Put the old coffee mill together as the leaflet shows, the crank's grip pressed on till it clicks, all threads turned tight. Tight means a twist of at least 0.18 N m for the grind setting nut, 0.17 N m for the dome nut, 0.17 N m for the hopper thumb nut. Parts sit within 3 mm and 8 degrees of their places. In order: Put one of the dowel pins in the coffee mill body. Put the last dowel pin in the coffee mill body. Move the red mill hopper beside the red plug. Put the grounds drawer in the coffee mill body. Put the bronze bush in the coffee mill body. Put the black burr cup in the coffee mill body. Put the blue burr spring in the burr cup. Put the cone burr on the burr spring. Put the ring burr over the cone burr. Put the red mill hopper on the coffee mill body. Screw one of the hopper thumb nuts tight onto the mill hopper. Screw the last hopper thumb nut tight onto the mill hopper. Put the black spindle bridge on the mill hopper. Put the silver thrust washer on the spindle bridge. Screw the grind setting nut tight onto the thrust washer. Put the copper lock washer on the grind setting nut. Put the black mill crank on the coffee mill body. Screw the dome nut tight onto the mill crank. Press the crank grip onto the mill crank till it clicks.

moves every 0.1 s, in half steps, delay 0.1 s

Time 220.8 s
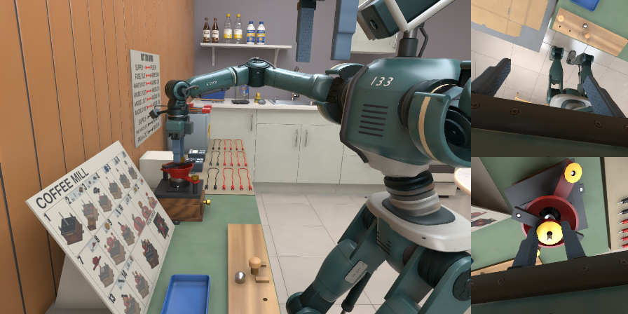C516 R458573497500600501528499596035e519503538 L529497363500600500484500599110e581475320

R500500500500602500500
R500500500500602500500e500486496
R500500500500602500500
R500500500500604500500
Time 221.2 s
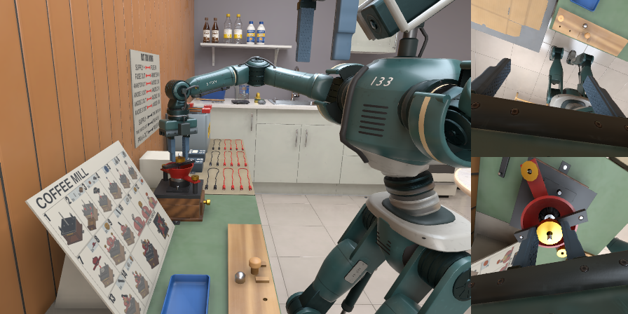C516 R458573497500600501592500540035e519501537 L529496363500600500484500599110e581474320

R500500500500604500500
R500500500500604500500
R500500500500604500500
R500502500500594500510
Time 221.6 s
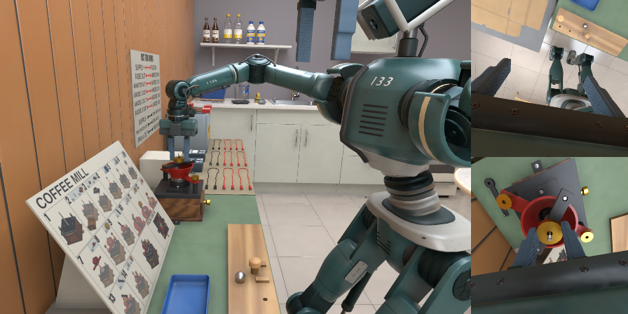C516 R458573497500600501596500473035e520500537 L529496363500600500484500599110e581474320

R500502500500558500500
R500500500500520500500
R500500500500504500500
R500500500500492500500
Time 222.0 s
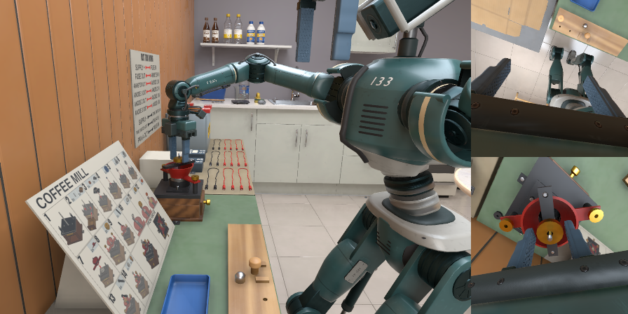C516 R458573497500600501580501440045e520499537 L529497363500600500484500599110e581475320

R500500500500454500500
R500500500502416499500e500502500
R500500500502398499500
R499500498500394500500
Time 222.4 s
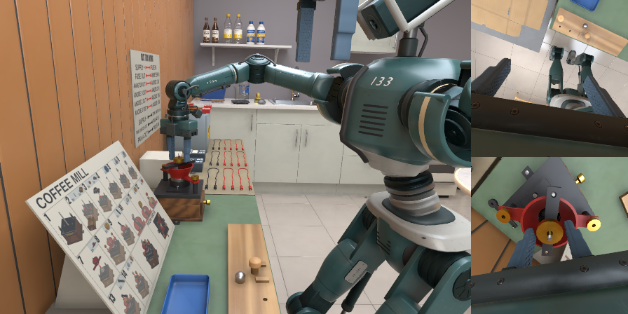C516 R458573497500600502598500479045e519500537 L529496363500600500484500599110e581474320

R500502500500394500500
R500502500500394500500
R500500500500394500500e500500500
R500500500500392500500
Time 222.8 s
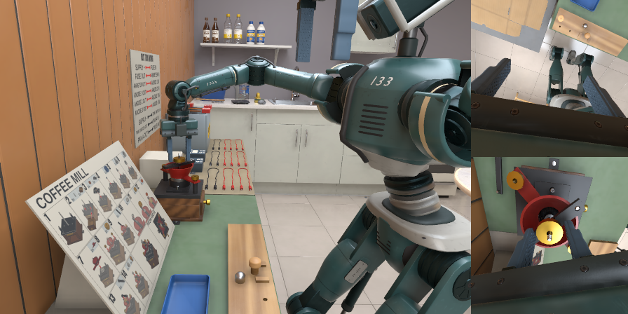C516 R458573497500600501577499564045e519502537 L529497363500600500484500599110e581475320

R500498500500392500500
R500500500500394500500
R500500500500394500500
R500500500500394500500
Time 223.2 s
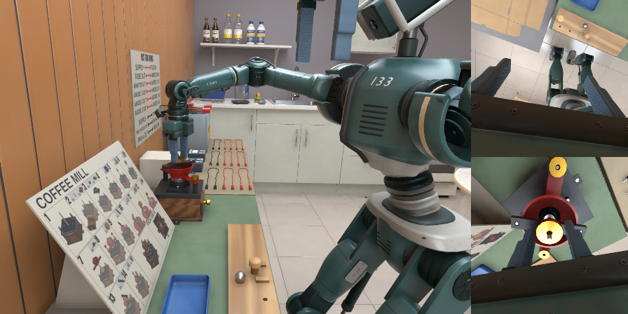C516 R458573496500600501516499599045e519503538 L529496363500600500484500599110e581475320

R500500500500396500500
R500500500500394500500e500500500
R500500500500394500500
R499500498500394500500
